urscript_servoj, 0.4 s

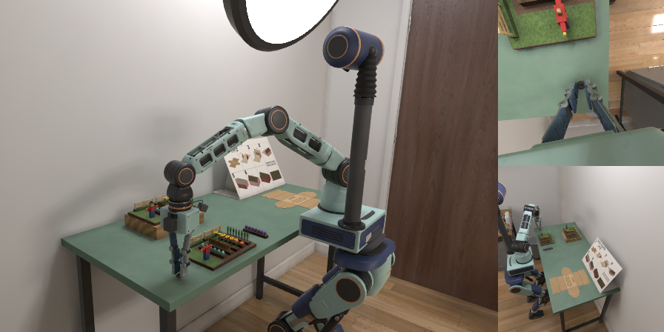R joints -63 54 16 65 -14 63 -20, 239 599 38, 0 0 -100, -99 -15 0, 17. Torso joints 287. Base. Camera -480 1224 554, 59 -77 -22, -79 -62 3
servoj([-1.0925, 0.9388, 0.2711, 1.1370, -0.2485, 1.0908, -0.3520])
rq_move(224)
set_torso([0.287])
set_base([0.000, 0.000, 0.0000])

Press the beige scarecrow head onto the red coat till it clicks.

servoj([-1.0934, 0.9418, 0.2706, 1.1374, -0.2491, 1.0869, -0.3510])
